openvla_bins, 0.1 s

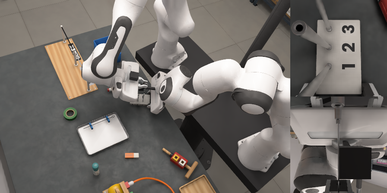R -2 -56 1276, 95 19 26, 3 -84 53, 2. L 23 14 1410, -54 44 72, 3 -85 53, 60. Camera 1209, 10 -53 -84

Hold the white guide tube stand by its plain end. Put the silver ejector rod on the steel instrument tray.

129 124 122 128 128 128 0 128 128 128 128 128 128 158
